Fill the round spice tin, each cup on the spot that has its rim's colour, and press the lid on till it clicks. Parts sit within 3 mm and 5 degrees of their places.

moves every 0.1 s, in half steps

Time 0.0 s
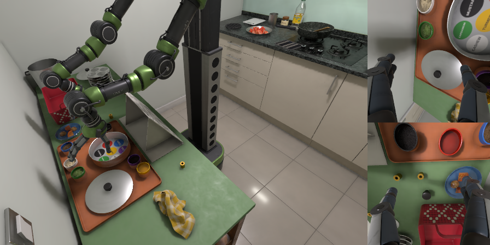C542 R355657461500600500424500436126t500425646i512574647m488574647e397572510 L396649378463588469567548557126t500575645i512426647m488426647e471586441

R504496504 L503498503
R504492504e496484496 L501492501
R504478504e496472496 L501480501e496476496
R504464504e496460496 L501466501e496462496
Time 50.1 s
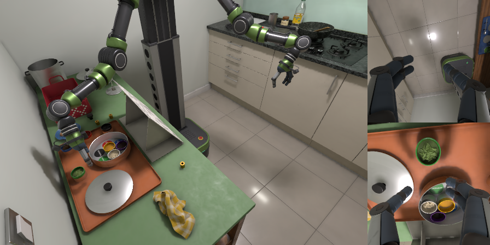C542 R383664384500600501442500582068t500457645i512542647m488542647e410592475 L637660507500600500405500468060t500539645i512462647m488462647e583588560

R473494485499546499500
R474494487499546501500
R473494485499546501500
R474494484499546501500
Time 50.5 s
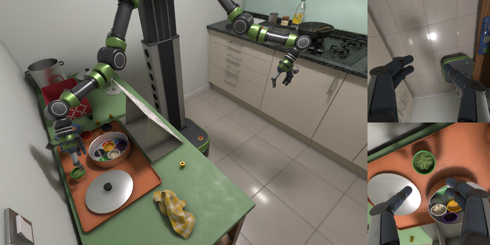C542 R378663381501600500467500594068t500457645i512542647m488542647e410591474 L637660507500600500405500468060t500539645i512462647m488462647e583588560

R474494484500546500500
R474494484500546500500
R473492485500546503500
R474494487500544503500
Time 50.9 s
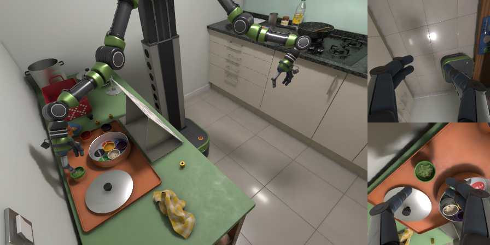C542 R373663378501600500494500600068t500457645i512542647m488542647e409589472 L637660507500600500405500468060t500539645i512462647m488462647e583588560

R478494488499538501500
R484494491500530500500
R488496495500520500500
hold
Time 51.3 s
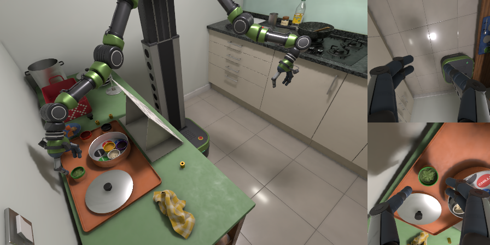C542 R370662376501600500513499599068t500457645i512542647m488542647e409587469 L637660507500600500405500468060t500539645i512462647m488462647e583588560

hold
R500496503
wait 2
R502498504 L500500503
R502508504e503512500 L500508503e503506497
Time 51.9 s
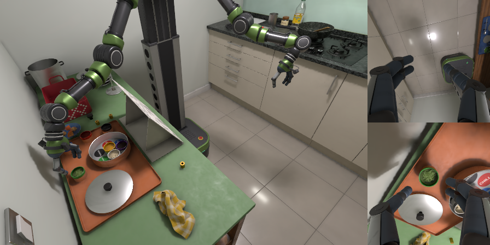C542 R370662376500600501515499599068t500457645i512542647m488542647e409586469 L637661507500600500405500468060t500539645i512462647m488462647e583588560

R500522503e503526500 L500524503e503522497
R500538503e501542499 L500540503e503538497
R500542503e501546499 L500546503e503544497
R500536503e501540499 L500536503e503536497
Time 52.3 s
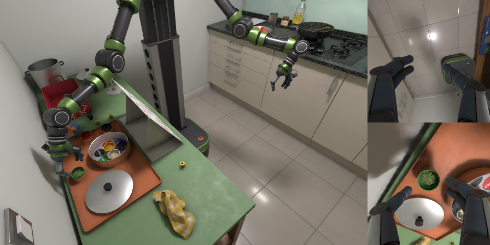C542 R370669376500600501515499599068t500457645i512542647m488542647e409592469 L637667507500600500405500468060t500539645i512462647m488462647e583593560

L500520503
hold
hold
R500500503
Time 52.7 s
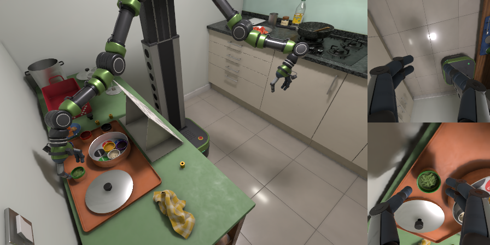C542 R370671376500600501515499599068t500457645i512542647m488542647e409595469 L637669507500600500405500468060t500539645i512462647m488462647e583596560

R500512503499500501500
R500524503
R499532504
R499532504t500504500i500496500m500496500
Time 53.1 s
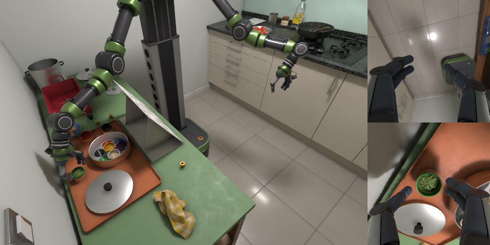C542 R370675376500600500515500599067t500457645i512542647m488542647e408594468 L637669506500600500405500468060t500539645i512462647m488462647e583596560

R499524504t500512500i500488500m500488500
R502516504t500504500i500497500m500497500
Rt500502500i500498500m500498500
Rt500501500i500499500m500499500
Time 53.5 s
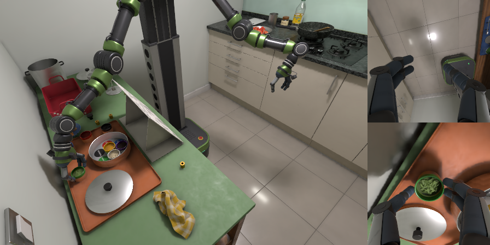C542 R370678376500600500515500599056t500463645i512536647m488536647e408592467 L637669507500600500405500468060t500539645i512462647m488462647e583596560

Rt500508499i500493499m500493499
Rt500514497i500489498m500489498
Rt500516496i500487497m500487497
hold
Rt500515497i500487498m500487498
R500496503
hold
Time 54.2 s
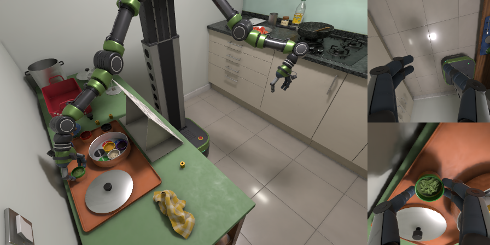C542 R370678376500600500515500599050t500466645i512534647m488534646e408592467 L637669507500600500405500468060t500539645i512462647m488462647e583596560

hold
R500492503e500494500 L499494504
R500480503e500482500 L499482504e503480497
R500460503e501468501 L500464503e503464497
R500442503e502460504 L500446503e503452497
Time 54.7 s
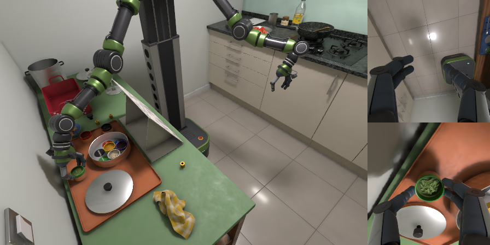C542 R370675376500600500515500599050t500466645i512534647m488534647e408590467 L637666507500600500405500468060t500539645i512462647m488462647e583594560

R500436506e503456506 L500440503e501448499
R500440506e503452503 L499442504e501446499
R502444504e500448500 L500446503e503444497
R500454503e500442494 L500454503e504442496
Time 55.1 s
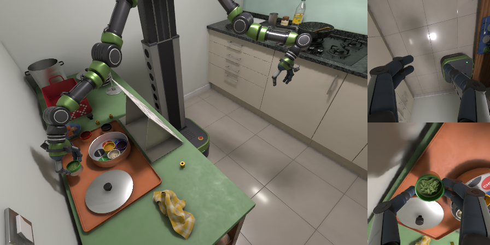C542 R369665376500600500515500599050t500466645i512534647m488534647e408583468 L637656507500600500405500468060t500539645i512462647m488462647e582586560

R500470503e497446492 L500470503e505450494
Re497464492
hold
hold
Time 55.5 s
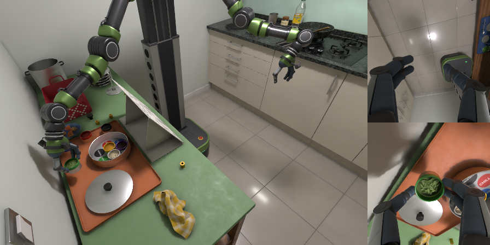C542 R369662376500600500515500599050t500466645i512534647m488534647e408576467 L637653507500600500405500468060t500539645i512462647m488462647e583580560

hold
R504496507499496499500
R509496511499490499500
R516496518499478499500
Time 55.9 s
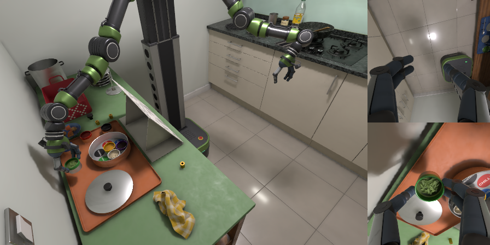C542 R370662376500600500513500599050t500466645i512534647m488534647e408578468 L637653506500600500405500468060t500539645i512462647m488462647e583581560

R522496523500468500500
R527496530500460500500
R528496532500458500500
R528496532500456500500
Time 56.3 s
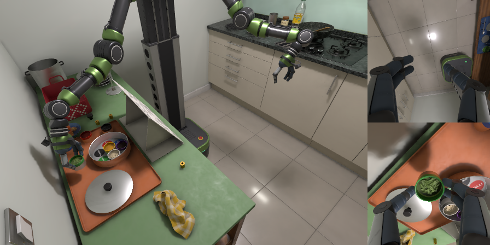C542 R374662380500600500492500600050t500466645i512534647m488534647e410583473 L637653507500600500405500468060t500539645i512462647m488462647e583581560

R528498532500456500500
R528498532499456499500
R528498532499456499500
R528496532499456499500
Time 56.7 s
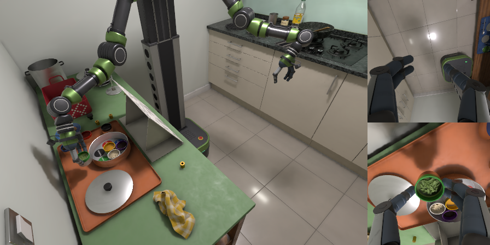C542 R378662385500600499469501595050t500466645i512534647m488534647e411587478 L637653507500600500405500468060t500539645i512462647m488462647e583581560

R528496532500456500500
R528498532501456499500
R528498532501456499500
R528498532501456499500
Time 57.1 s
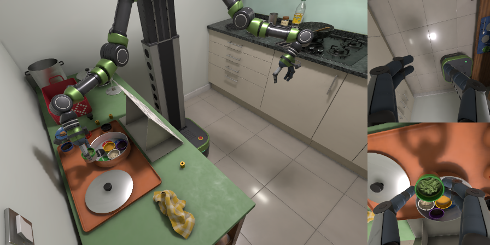C542 R384662390500600500443501582050t500466645i512534647m488534647e412590480 L637653507500600500405500468060t500539645i512462647m488462647e583581560

R528498532500456500500
R528498532500456500500
R527496530500460500500
R521496525501468499500
